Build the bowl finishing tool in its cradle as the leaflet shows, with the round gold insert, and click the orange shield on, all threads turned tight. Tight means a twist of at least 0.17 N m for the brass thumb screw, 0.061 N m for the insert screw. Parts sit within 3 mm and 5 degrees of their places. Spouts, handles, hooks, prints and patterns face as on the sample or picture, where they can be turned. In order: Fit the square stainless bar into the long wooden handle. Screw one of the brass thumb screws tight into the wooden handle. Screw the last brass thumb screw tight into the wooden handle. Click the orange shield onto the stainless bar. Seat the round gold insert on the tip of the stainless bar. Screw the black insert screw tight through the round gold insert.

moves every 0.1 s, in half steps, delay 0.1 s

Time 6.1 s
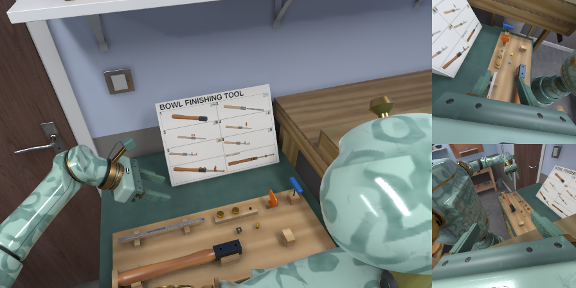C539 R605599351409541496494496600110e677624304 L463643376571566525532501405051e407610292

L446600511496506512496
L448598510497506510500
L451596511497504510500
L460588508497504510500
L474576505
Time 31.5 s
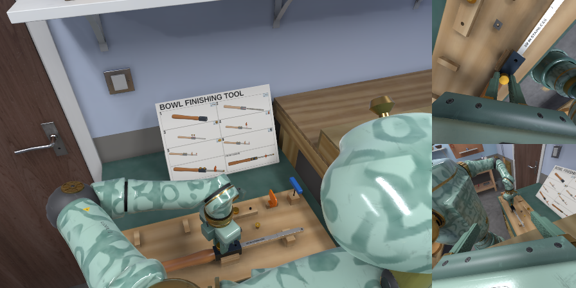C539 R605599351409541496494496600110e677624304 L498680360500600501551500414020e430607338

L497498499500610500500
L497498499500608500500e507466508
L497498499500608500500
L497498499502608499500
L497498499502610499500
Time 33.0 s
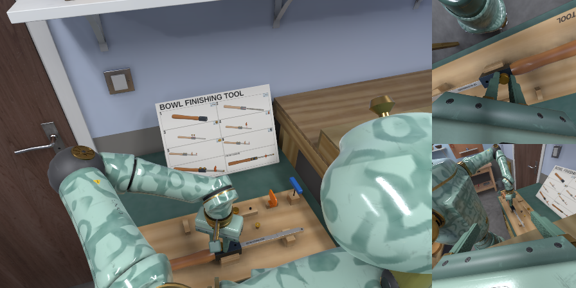C539 R605599351409541496494496600110e677624304 L498681359500600501406500534020e436590343

L499498498500500500509
hold
hold
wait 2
L500500500500492500500
L500500500500456500500
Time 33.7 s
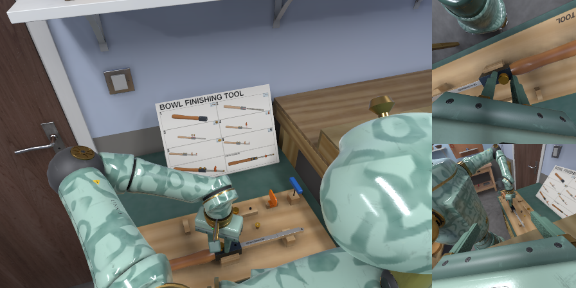C539 R605599351409541496494496600110e677624304 L498680359500600501406500534029e436590343

L500500500500418500500
L500498500500396500500
L500498500500392500500
L499500498499390498500
L499500498500392500500
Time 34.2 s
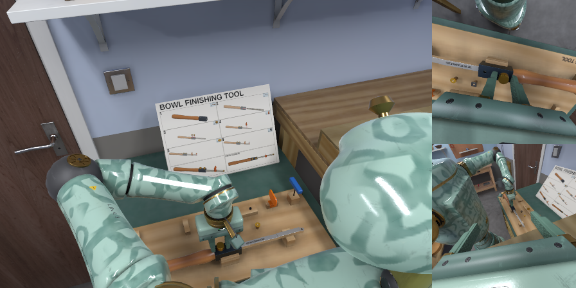C539 R605599351409541496494496600110e677624304 L498680359500600501406500467029e434595342

L500500500500392500500
L500500500500392500500
L500500500500390500500
L499500498500390500500
L500500500500392500500
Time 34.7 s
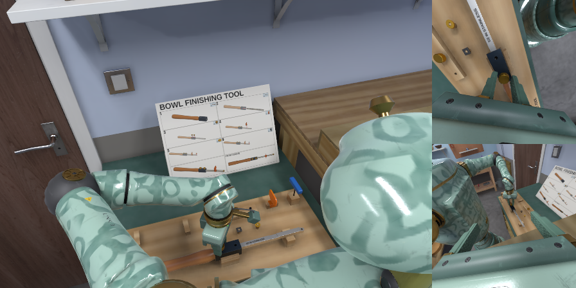C539 R605599351409541496494496600110e677624304 L498680359500600501475501403029e432602340

L500500500500392500500
L500500500500392500500
L499500498500392500500e498520494
L499498498500392500500
L500498500500392500500
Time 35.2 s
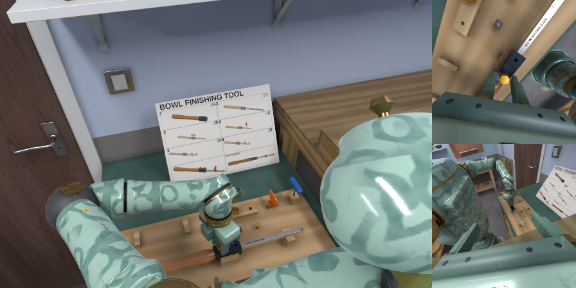C539 R605599351409541496494496600110e677624304 L498680359500600501573500432029e430609338

L502500499500392500500
L500500500500392500500
L499500498500392500500
L499500498500392500500
L500500500500392500500
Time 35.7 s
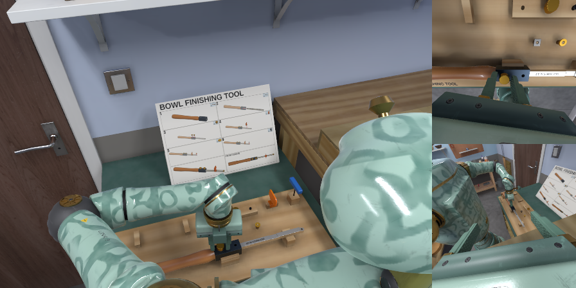C539 R605599351409541496494496600110e677624304 L498680360501600501599499513029e429615336

L500500500500392500500
L500500500498392501500
L501498497498392501500
L502498499500390500500
L500500500500392500500
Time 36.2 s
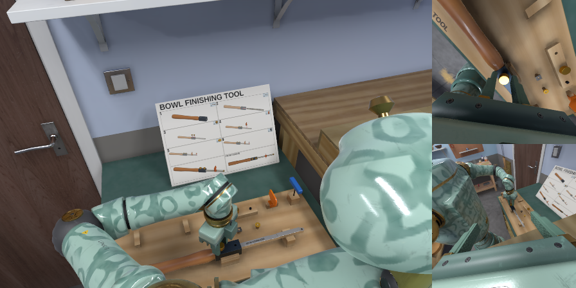C539 R605599351409541496494496600110e677624304 L498680359500600500545499589029e430623333

L500500500500392500500
L499500498500398500500
L499500498500434500500
hold
hold
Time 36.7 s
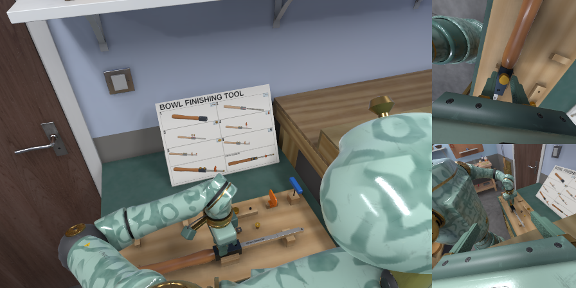C539 R605599351409541496494496600110e677624304 L498680359501600501461499592029e431630330

L500500500500500500471
hold
hold
hold
L500498500500508500500
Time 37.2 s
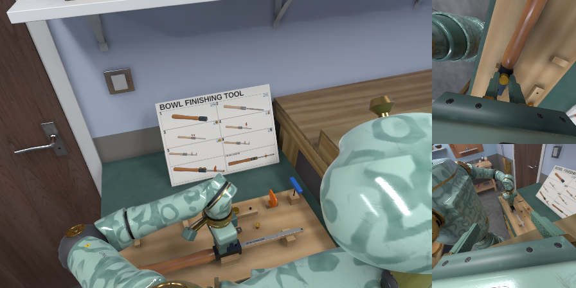C539 R605599351409541496494496600110e677624304 L498680360501600501460499592020e431630330

L500498500500544500500
L500498500500584500500
L500498500500604500500
L500498500500608500500
L499498498502608499500
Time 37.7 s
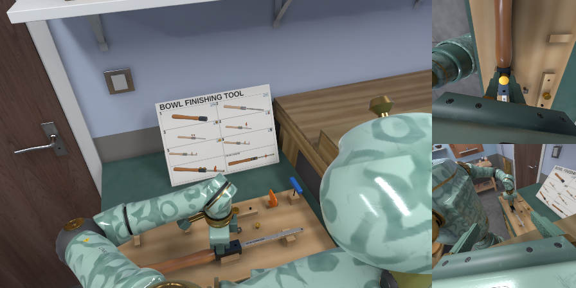C539 R605599351409541496494496600110e677624304 L498680360501600500518499598020e430625333

L499498498502608499500
L499498498500608500500
L500498500500610500500
L499498498502610499500
L499498498502608499500e500466511
